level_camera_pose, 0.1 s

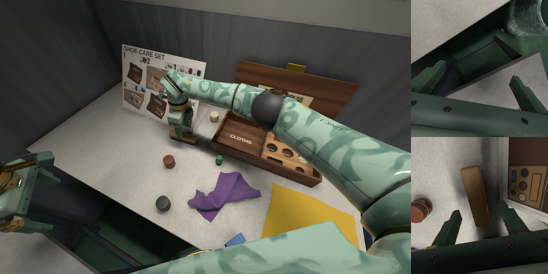R -91 475 410, 0 100 -1, 31 1 95, 64. L -390 399 103, 0 100 0, 39 0 -92, 110. Base. Head -12 52. Camera 1348, 0 79 61, 100 0 0
R477619353500600499531501595064 L402600276500600500539500408110 B500500500 E500500

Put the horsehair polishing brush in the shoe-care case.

R477619352500600499531501595064
